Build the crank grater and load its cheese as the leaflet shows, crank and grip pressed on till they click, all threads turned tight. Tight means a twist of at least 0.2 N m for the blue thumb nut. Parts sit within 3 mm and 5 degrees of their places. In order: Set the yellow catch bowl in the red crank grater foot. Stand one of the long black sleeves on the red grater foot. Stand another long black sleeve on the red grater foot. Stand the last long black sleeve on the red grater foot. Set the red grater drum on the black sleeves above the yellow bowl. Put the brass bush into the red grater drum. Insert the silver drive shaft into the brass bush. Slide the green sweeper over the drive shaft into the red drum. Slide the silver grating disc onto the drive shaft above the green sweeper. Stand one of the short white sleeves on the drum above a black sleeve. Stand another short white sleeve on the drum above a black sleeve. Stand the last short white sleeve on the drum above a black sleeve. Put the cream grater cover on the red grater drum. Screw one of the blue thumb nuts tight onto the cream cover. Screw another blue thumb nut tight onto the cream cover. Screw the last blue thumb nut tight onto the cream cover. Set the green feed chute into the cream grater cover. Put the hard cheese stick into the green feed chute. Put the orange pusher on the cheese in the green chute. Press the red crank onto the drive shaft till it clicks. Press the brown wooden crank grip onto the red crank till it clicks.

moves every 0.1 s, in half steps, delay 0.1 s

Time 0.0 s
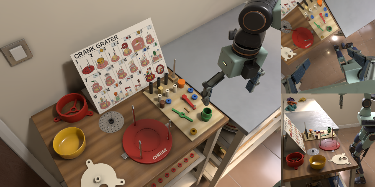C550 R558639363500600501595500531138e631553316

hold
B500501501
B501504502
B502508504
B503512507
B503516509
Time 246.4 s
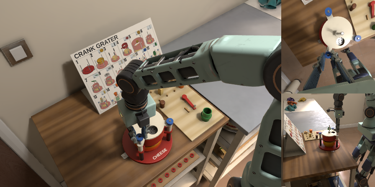C550 R490671350499600501590501544025e553555308

R500502500
hold
hold
R499508502
R499518502501500498500
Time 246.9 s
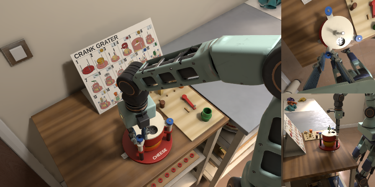C550 R489672350499600501590501544025e553555309

R499518502
R500510500
R500506500
R500508500
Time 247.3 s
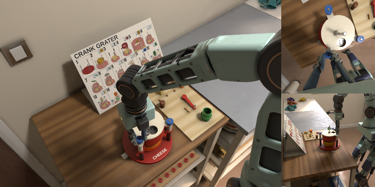C550 R489675350499600501590500544025e553556313

hold
hold
hold
R500506500
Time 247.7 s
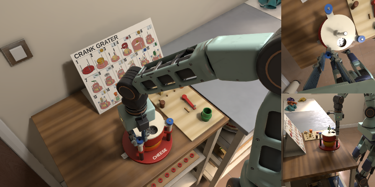C550 R489676350499600501590500544025e553556314

R500512500
R500512500
R500508500
hold
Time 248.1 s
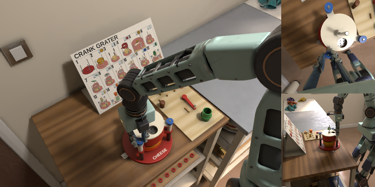C550 R489678350499600501590500544025e552557315

hold
R500502500500540500492
R500502500500580500500
R500500500500594500500
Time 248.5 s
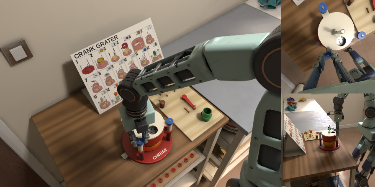C550 R489678350499600501597500525024e552557315

R500500500500594500504
R500500500500596500500
R498500499500596500500
R498500499500598500500e496498494
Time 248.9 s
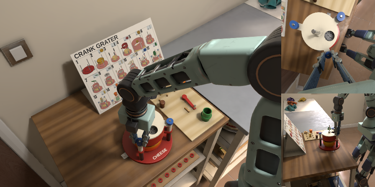C550 R489678350500600501589501455024e549556311

R498500499499594502500
R498500499499594502500
R497500501500598500500
R497500501500596500500
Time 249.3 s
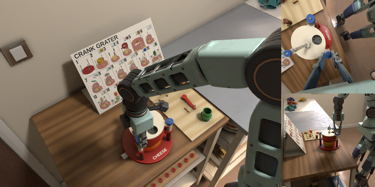C550 R490678350499600501538501407024e548556309

R497500501502588501500
R497500501502558501500
hold
hold
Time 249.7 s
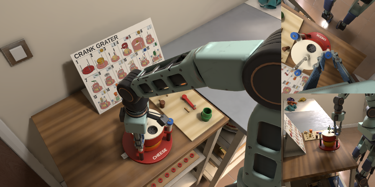C550 R490679350500600501486501401024e546555308

hold
R497500501500454500510
R497500501500410500509e509502510
R497500501502392501500
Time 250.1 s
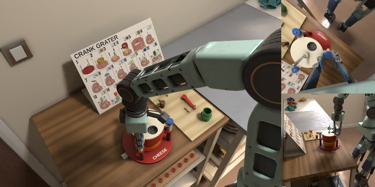C550 R489678350500600501509501400029e546555308

R502500501500392500500
R502500501500392500500
R500500500500394500500
R500500500500392500500e513502516
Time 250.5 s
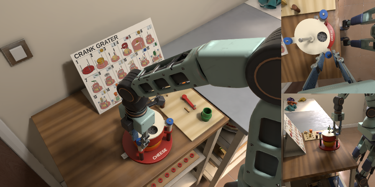C550 R489679350499600501578501437033e548556310

R500500500500392500500
R499502502500394500500
R500502500500394500500
R500500500500392500500e517506521
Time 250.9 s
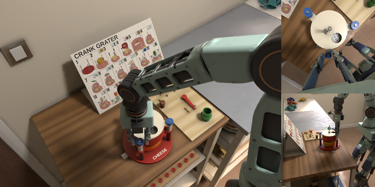C550 R489679350499600501599501513033e550556313

R500500500501394498500
R500500500501392498500
R501500498500394500500e523510532
R501500498500394500500
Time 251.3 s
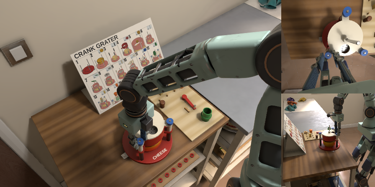C550 R489679350499600501567499574033e554558317

R502500501500392500500
R500500500500394500500e532524547
R500500500500392500500
R500502500501394498500
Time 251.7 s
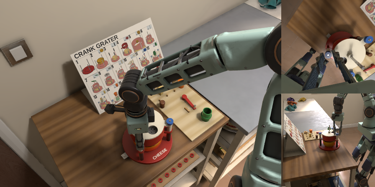C550 R489678350499600501483499598033e560561326

R500502500501394498500
R500500500500392500500e533542560
R502500501498396499500
R500500500500394500500
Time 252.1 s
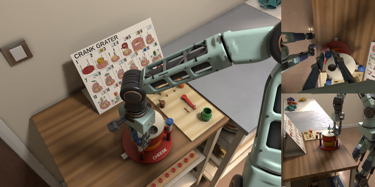C550 R489678350499600501417498556033e567568338

R498502499500392500500
R500502500501394498500
R500500500501406498485e516548544
R498500499500482500500
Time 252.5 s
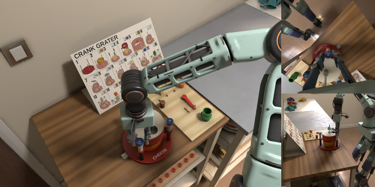C550 R489679350499600501402500480033e572579349

R500500500500564500500
R500500500500600500500
R500500500500610500500
R500500500500610500500e475452448
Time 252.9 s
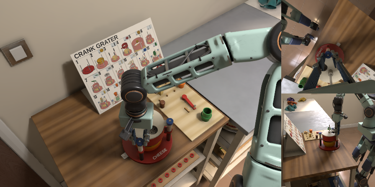C550 R489679350499600501403499523026e571576346

R500500500500608500500
R500500500500608500500
R500500500502606501500
R500500500503606499500e468468447
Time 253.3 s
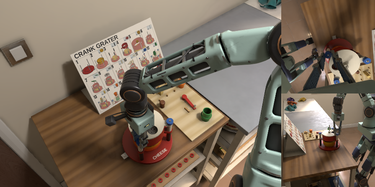C550 R489679350499600500450499587026e565566334

R500500500500608500500
R499500502500608500500
R499500502500606500500
R499498502500606500500
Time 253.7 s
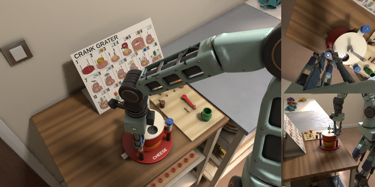C550 R489679350499600501528500596026e558560324

R499498502500606500500
R499498502500608500500e481492474
R499498502500606500500
R499498502500608500500
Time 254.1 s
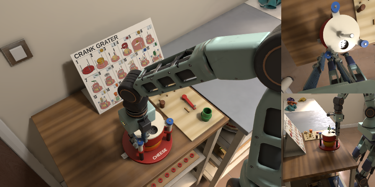C550 R489679350499600501588500547026e553557316

R499498502500606500500
R499498502500608500500
R499498502500610500500
R499498502500608500500e493498491
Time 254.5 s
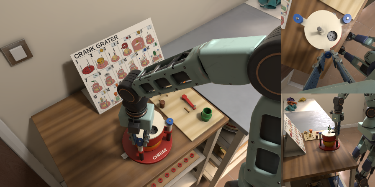C550 R489679350499600501598501479026e549556312

R499498502500606500500
R499498502500608500500
R499498502500606500500
R499498502500606500500
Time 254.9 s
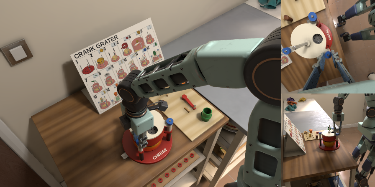C550 R489679350499600501543501410026e547556310

R499498502500600500500
R499498502500562500500
hold
hold
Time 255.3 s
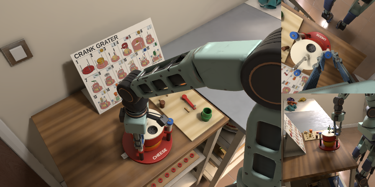C550 R489679350499600501487501401026e546555308

hold
R499498502500454500510
R499498502500410500507e511500509
R499498502500392500500
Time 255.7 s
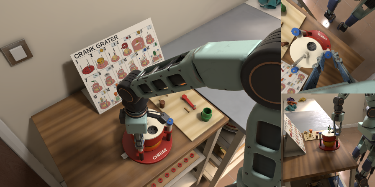C550 R489679350499600501508501400031e546555308

R503500499500390500500
R501500498500392500500
R501500498500392500500
R500502500500392500500e513502516
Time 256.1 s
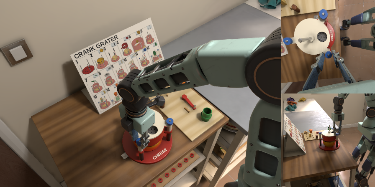C550 R489679350499600501577501437033e548556310

R500502500500390500500
R502500501501392498500
R501500498501394498500
R498500499500392500500e517506521
